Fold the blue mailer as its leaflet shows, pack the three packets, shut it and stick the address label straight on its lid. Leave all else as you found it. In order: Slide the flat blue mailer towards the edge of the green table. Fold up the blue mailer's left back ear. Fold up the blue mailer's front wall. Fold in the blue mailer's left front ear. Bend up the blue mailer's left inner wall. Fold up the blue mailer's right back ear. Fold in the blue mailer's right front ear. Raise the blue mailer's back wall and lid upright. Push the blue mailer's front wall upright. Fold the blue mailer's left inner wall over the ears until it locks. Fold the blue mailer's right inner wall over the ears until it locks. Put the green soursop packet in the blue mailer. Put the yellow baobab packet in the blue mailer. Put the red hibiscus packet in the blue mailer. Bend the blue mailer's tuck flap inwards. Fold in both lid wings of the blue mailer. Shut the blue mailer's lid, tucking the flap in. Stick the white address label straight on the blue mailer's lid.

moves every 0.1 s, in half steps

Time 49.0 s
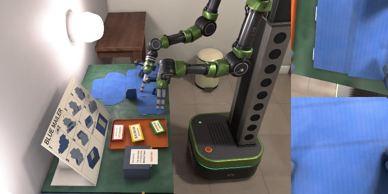C540 R483734570461592501495497600126t500425645i512574647m488575646e583671620 L507725519486599491493508599126t500574646i512426647m488426647e601674518

L522510601509500460500
Rm500471507 L546516578507500468500t500503499
L551516551505500476500
Rt500510504 L542514529503500485500
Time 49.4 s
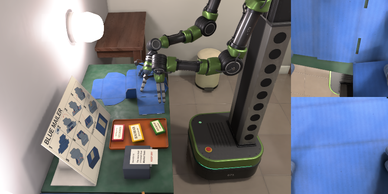C540 R483734570461592501495497600126t500424645i512574647m488575646e583671620 L512727533506600495494506600126t500576645i512426647m488426647e596673520

L526508513501500490500
L515504505
Rm500471507 L492502491500500500500
L454502465497500506500
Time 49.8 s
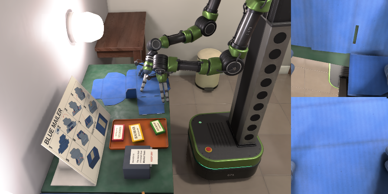C540 R483734570461592501495497600126t500425646i512574647m488575646e583671620 L516728535510599495494505600126t500576645i512426647m488426647e597673520

L420498431493502511500t500499500
Rm500471507 L415494399485502511500
L434490379480502509500
L459484367476500507500
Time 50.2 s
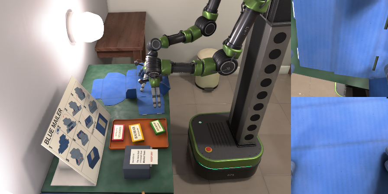C540 R483734570461592501495497600126t500425646i512574647m488574646e583671620 L503727521505599489495511599126t500575645i512426647m488426647e587671518

L478484376478500506500
Rm500470507 L493488416485500502500
hold
Rt500510503 L498498489
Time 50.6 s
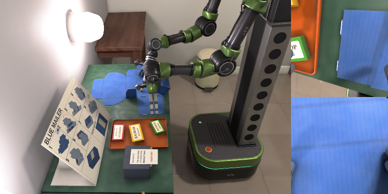C540 R483734570461592501495497600126t500425646i512574647m488574646e583671620 L501725504503598480494520598126t500575645i512426647m488426647e584670515

hold
L500500500
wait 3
L500502500
Rt500510504
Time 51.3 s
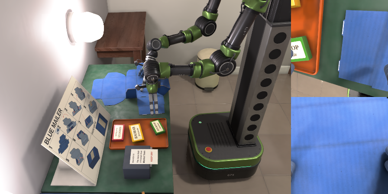C540 R483734570461592501495497600126t500425645i512574647m488574646e583671620 L501725504503598479494521598126t500575645i512426647m488426647e584670515

Rm500469507
hold
hold
L496494454491500501500
L493492409483500503500
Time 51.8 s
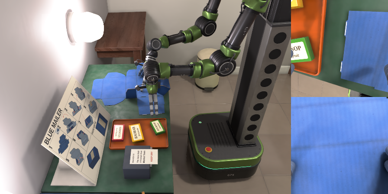C540 R483734570461592501495497600126t500425645i512574647m488574647e583671620 L500725501503597477494523597126t500575645i512426647m488426647e584670514

L483502373478500502500
L478516372478500502500
L479518405484500500500
hold
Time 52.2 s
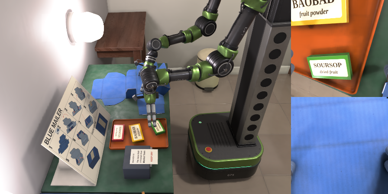C540 R483734570461592501495497600126t500425645i512574647m488574647e583671620 L497727482502594467494533594126t500575645i512426647m488426647e580668510

hold
hold
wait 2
L500500500
L498506501
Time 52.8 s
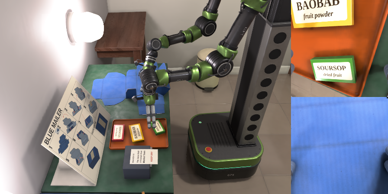C540 R483734570461592501495497600126t500425645i512574647m488574647e583671620 L497727481502594466494534594126t500575645i512426647m488426647e579668509

L498518504
L498522508500502500500
L498516513
L497506515
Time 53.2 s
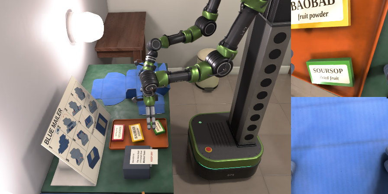C540 R483734570461592501495497600126t500425646i512574647m488574647e583671620 L497729482502594466495534594126t500575645i512426647m488426647e579668509

L498502520
L499496519t500501500
L499482514
L499470510504500500500
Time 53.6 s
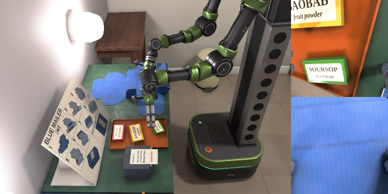C540 R483734570461592501495497600126t500425646i512574647m488574647e583671620 L496728484502594466495534594126t500572647i512426647m488426647e579668510

L499458510514500501500t500504499
L499462514531500501500t500506498
L500470523549500501500t500508497
L497484539559500502500t500510496
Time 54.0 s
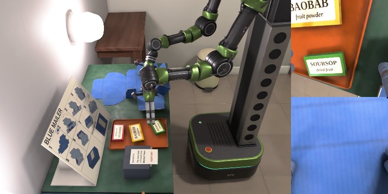C540 R483734570461592501495497600126t500425646i512574647m488574647e583671620 L496723486501598479495521598125t500567649i512426647m488426647e578667508

L497498555560500504500t500513494
L496512565543500502500t500515493
Rt500508503 L498526564514500501500t500519492
L497536567495500499500t500518492
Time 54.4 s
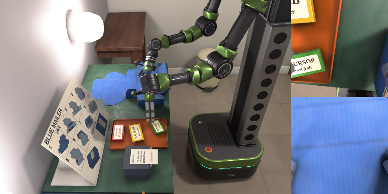C540 R483734570461592501495497600126t500427646i512574647m488573647e583671620 L496721494499600507495493600126t500580643i512426647m488426647e577666505

Rt500507503m500471506 L497536569t500506497
Rm500472506 L498502564t500495503
Rm500473506 L497448550495500499500t500489506
R506520503t500508503m500474506 L493422560495500503500t500488506
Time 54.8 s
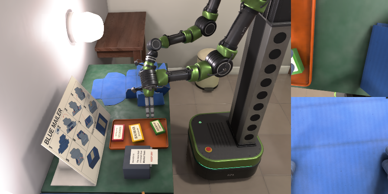C540 R483734570461592502495496600126t500425646i512574647m488571648e583671620 L495722505500600502495498600126t500584641i512426647m488426647e579668510

R506504503m500475506 L484436595493500509500t500491504
R503484524501500495500 L479470635490500515500t500494503
R495458559505500488500m500477505 L475490659488500519500
R485448601510502482500t500504501m500483503 L479500665489498520500
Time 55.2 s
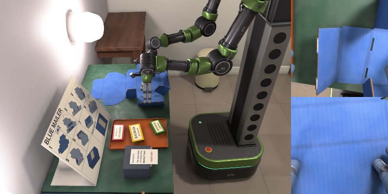C540 R484732573464593503495495600115t500431648i512574647m488554653e583672621 L492715523493600497495502600126t500575645i512426647m488426647e582669517

R477452639515504475500t500496498m500508498 L485508664493498520500
R474470661521504472500t500493497m500521495 L494520664497500518500
R470482671523506468500m500522495 L499534661498502517500
R468486674523506468500m500515496 L512558639502514522500
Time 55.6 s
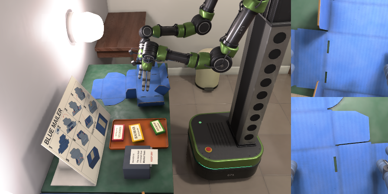C540 R479726597478597513495486599126t500427646i512574647m488567649e576670624 L489717550483598493494506600126t500575645i512426647m488426647e585670524

R468488674525506467500m500507497 L531590600505530532500
R456494665525504471500t500499500 L538600557508536533500
R430506645529504478500 L529586522505526525500
R427512608527502487500 L516562507
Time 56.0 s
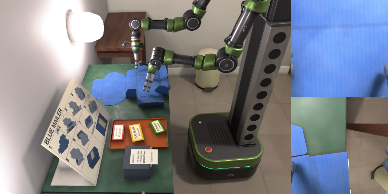C540 R472725625495596526495474596126t500425646i512574647m488573647e561663629 L493731563467594499509504600126t500575645i512426647m488426647e594673525

R448510561 L508546502502504503500
R476504526 L508534502
R494500506504500500500 L509526499
R500500500 Lm500502501
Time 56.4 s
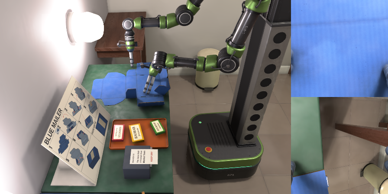C540 R466726633498594534494466594126t500425646i512574647m488574646e552657631 L494735564464593502510502599126t500575645i512426647m488424646e595673525

L508526498
Lm500504502
hold
Lm500505502
Lm500506502
R500506496
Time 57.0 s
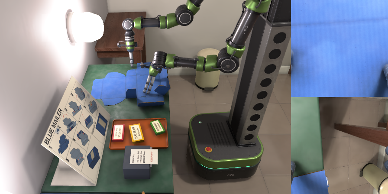C540 R466726633498594534495466594126t500425646i512574647m488574646e551657630 L493735564465594502511502599126t500575645i512426647m488423645e594673525

R500518488 Lm500507503
R501522481
R501516481 Lm500508503
R501506481 Lm500508503
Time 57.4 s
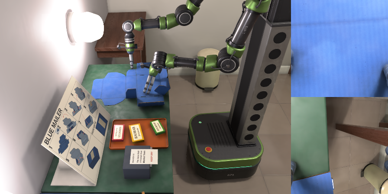C540 R466729631498594534495466594126t500426646i512574647m488574646e551657630 L493735564465594502510502599126t500575645i512426647m488424645e594673525

R502504480 Lm500509504
R503494482
R502482487t500498499 Lm500510504
R502468492496500500500
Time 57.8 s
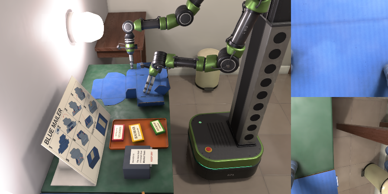C540 R466728628498594534495466594126t500428647i512574647m488574646e551657629 L493735564465594501510502599126t500575645i512426647m488424646e594673525

R501456490486500499500t500496498 Lm500511504
R503458485468500498500
R502468476451500496500t500494497 Lm500511504
R503486461437500495500t500492497 Lm500512504
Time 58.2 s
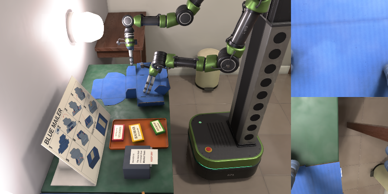C540 R466721626499599517495483598126t500431648i512574647m488574646e552657631 L493735564465594501510503599126t500575645i512426647m488424646e594673525

R503504445431500497500t500490496
R503518438447500496500t500488495 Lm500513504
R503534438478500499500t500486494
R504542440502502499500t500491496 L508526498m500514505
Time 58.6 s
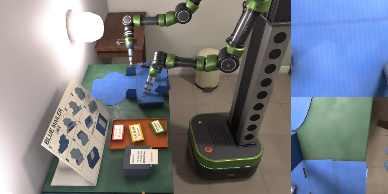C540 R467723616501599489494511599126t500413639i512574647m488574646e550656634 L494735564465593501510503599126t500576645i512426647m488424645e594673525

R504536435504502500500t500501501 Lt500500501m500514505
R505536430507502500500t500510505 Lm500514505
R504542428514502501500t500515508 Lm500514505
R505544437524500502500t500517508 Lt500498501m500514505
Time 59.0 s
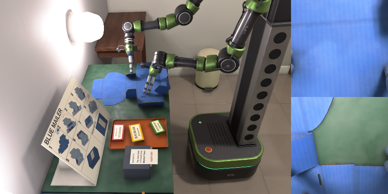C540 R467728604500600492494508600126t500412639i512574647m488574646e550656629 L494734564465594501510503599126t500577646i512426647m488425646e594673525

R504540456529500502500t500518509
R502528476526500501500t500519509 Lt500497500
Rt500519509
Rt500520508 Lm500515505
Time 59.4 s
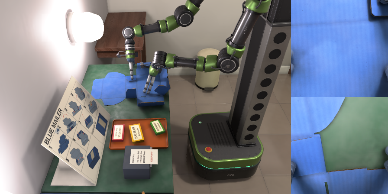C540 R467732599500600504495496600126t500427646i512574647m488574646e550656624 L493735564465594501510503599126t500577645i512426647m488425646e594673525

Lt500496501m500515505
Lt500496502
Rt500506502 Lm500516505
R507506505503500501500t500505500i500496500m500495500
R535498516506500506500t500508498i500488500m500488500 Lt500496502m500517505
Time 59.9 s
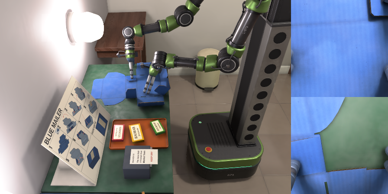C540 R467732600500600504495496600124t500431648i512573647m488572647e550656624 L494735564465594501510503599126t500576645i512426647m488425646e594673525

R570488528507500512500m500488500 Lt500495502
R598480545507500517500t500508498i500490499m500489499
R610476577509502520500t500510499i500489500m500489500
R610480609511502519500t500511500i500489500m500488500 Lt500495503m500518506
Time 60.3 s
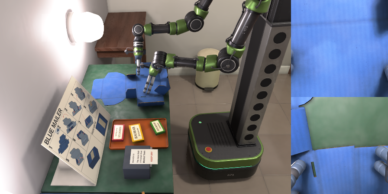C540 R480730606492599507495492600097t500443646i512558647m488557646e570667627 L494735564465594501510503599126t500576645i512426647m488424646e594673525

R607484632514502520500t500512500i500488500m500487500 Lt500494503
R608490633514502520500t500512500i500489500m500488500
R626496604511502519500t500512500i500488500m500488500
R648502566508502518500t500512500i500488500m500488500 Lm500519506
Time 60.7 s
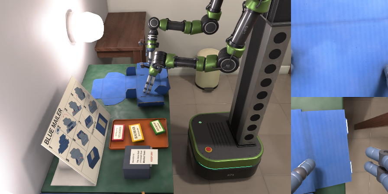C540 R498727627480597514498485599068t500457646i512544647m488542647e594674631 L494735564465594501510503599126t500576645i512426647m488424646e594673525

R664508522505500516500t500512500i500488500m500488500
R660516485503500517500t500512500i500488500m500488500 Lt500494502m500520506
R616526437499500522500t500512500i500488500m500488500
R566534403495500524500t500511500i500488500m500488500
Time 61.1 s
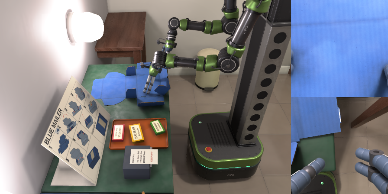C540 R523730627470594516500484599040t500472646i512530647m488528647e625673629 L494735564464593501510503599126t500576645i512426647m488424646e594673525

R512528402495498519500t500506500i500493500m500495500 Lm500521506
R474514427496498509500t500504500i500494500m500495500 Lt500493503
R432486463496498498500t500503499i500498499m500498499
R406464486495498487500t500509497i500494498m500494498 Lm500522506
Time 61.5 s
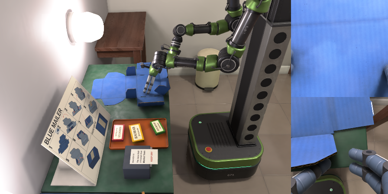C540 R522732614463592513500486599025t500479646i512521647m488521646e628672633 L494735564464593501510503599126t500576645i512426647m488425646e594673525

R395452478493498476500t500503499i500497499m500498499
R399454455492498467500t500506498i500495499m500496499 Lt500492503
R415470418491498461500t500495502i500501501m500501501 Lm500522506
R438488395493498456500t500494502i500501501
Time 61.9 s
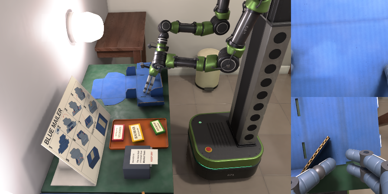C540 R506725608478597509497490599014t500486643i512517646m488517645e603675630 L494735564465593501510503599126t500576645i512426647m488425646e594673525

R480502387493498453500t500491503 Lt500492503m500523506
R521512397495500456500t500493502 Lt500492503
R551516421498500464500t500495501 Lm500524506
R558516449499500475500 Lt500491503
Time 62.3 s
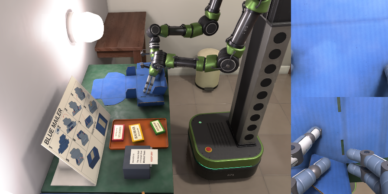C540 R506727590502600506494494600024t500478646i512519646m488519646e588673626 L494735564465594501510503599126t500576645i512426647m488425646e594673525

R549514473499500482500 Lm500524506
R522508494t500499500 Lt500490504
R470502520497500499500t500501500 Lm500525506
R419496540497500506500t500501500
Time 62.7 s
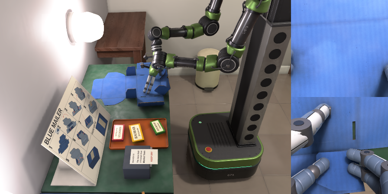C540 R511728588509599506494495600025t500477646i512519646m488519646e588673625 L494735564465594501510503599126t500576645i512426647m488425646e594673525

R379486543497500511500t500502500 Lm500525507
R362478534495500512500t500502499 Lt500489504
R351470515494502513500 Lm500525507
R351472504493502509500
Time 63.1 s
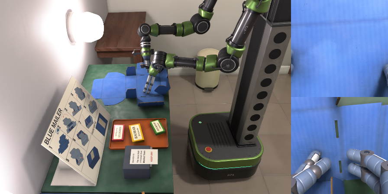C540 R490725594503600503494497600022t500479645i512519646m488519646e572668624 L493734564465594501510503599126t500575645i512426647m488425646e594673525

R352476497 Lt500490504m500526507
R364484497496500505500
R405490496 Lm500527507
hold
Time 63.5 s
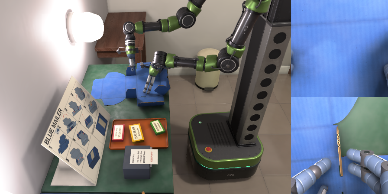C540 R468722593501600500494500600022t500479645i512519646m488519646e551656623 L493734564465594501510503599126t500575645i512426647m488425646e594673525

hold
hold
Lm500527507
hold
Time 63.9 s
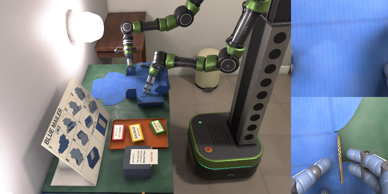C540 R466722593500600500494500600022t500479645i512519646m488519646e550655622 L493734564465594501510503599126t500575645i512426647m488425646e594673525

Rt500504500i500496500m500496500 Lm500528507
R500502500 Lt500489504
Rt500504500i500495500m500496500
Rt500504500i500495500m500496500
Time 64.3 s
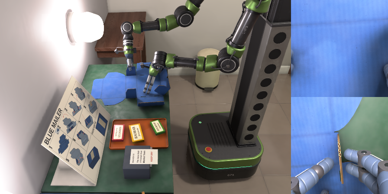C540 R466722593500600500494500600014t500483645i512514646m488515646e550655622 L493734564465594501510503599126t500575645i512426647m488425646e594673525

Rt500504500i500495500m500496500
Rt500504500i500495500m500496500 Lm500529507
Rt500504500i500495500m500496500
Rt500504500i500495500m500496500
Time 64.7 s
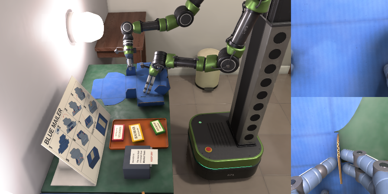C540 R466722593500600500494500600004t500488645i512509647m488511646e550655622 L493734564465594501510503599126t500575645i512426647m488425646e594673525

Rt500504500i500495500m500496500
Rt500504500i500496500m500495500
Rt500499500i500500499m500495500 Lm500530507
R500502500t500505498i500495498m500497499
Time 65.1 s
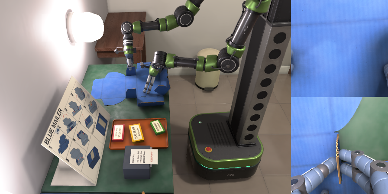C540 R466722593500600500494500600001t500489646i512507647m488507647e550655622 L493734564465594501510503599126t500575645i512426647m488425646e594673525

Rt500514493i500488494m500492495
Rt500522488i500483492m500486492
R500502500t500522488i500482491m500485492
R500502500 Lt500488504m500531507
Rt500520489
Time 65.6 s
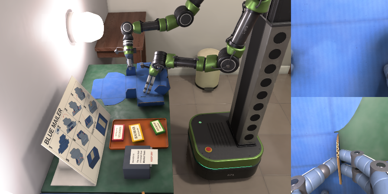C540 R466722593500600500494500600000t500492644i512506646m488506646e550655622 L493734564465594501510503599126t500575645i512426647m488425646e594673525

R500504500
R510500501500500507500
R526494501499500522500
R548490502498500536500 Lm500532507
R571488502497500546500
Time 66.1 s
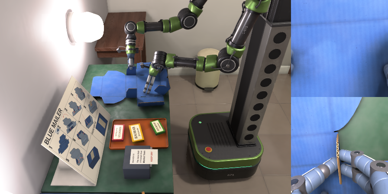C540 R468721593490600500495500600000t500492644i512506646m488506646e558661623 L493734564465594501510503599126t500575645i512426647m488425646e595673525

R585496503496500549500
R593510504496500549500
R590524503498500548500
R581536504499498549500
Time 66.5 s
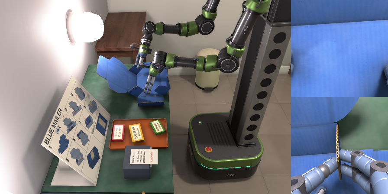C540 R480721594462592498495500600000t500492644i512506646m488506646e586672627 L494734564465594501511503599126t500575645i512426647m488425646e594673525

R569544503498498552500 Lm500533507
R559550502497498555500 Lm500533508
R545546501496500553500
R533538501497500550500
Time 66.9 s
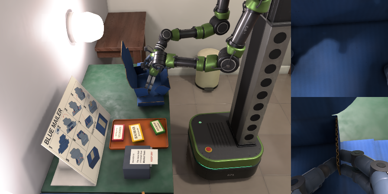C540 R489727594435576496495500600000t500492644i512506646m488506646e608675631 L494734564465594501511503599126t500576645i512426647m488426647e594673525

R520528502498500536500 Lm500533507
R513518502 Lt500487505
hold
hold
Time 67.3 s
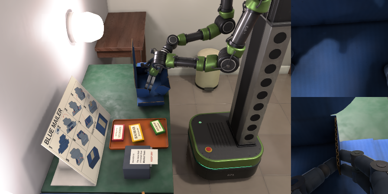C540 R491729594423564496495500600000t500492644i512506646m488506646e615674632 L494734564465594501511503599126t500576645i512426647m488426647e594673525

hold
L511474498
L518422499m500533506
L531376501501498502500m500528504
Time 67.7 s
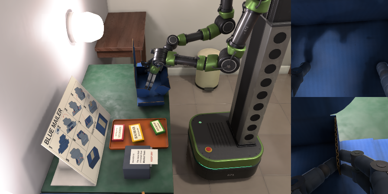C540 R491729595423564496495500600000t500492644i512506646m488506646e615675632 L495728564466594501511503599108t500564650i512426647m488453653e596673525

L546358499504492507500t500505498m500492498
L589396501505480516500t500510496m500474495
Rm500484492 L629446503509470523500t500512495m500473494
R504506500502500499500 L659490502509460527500m500483495
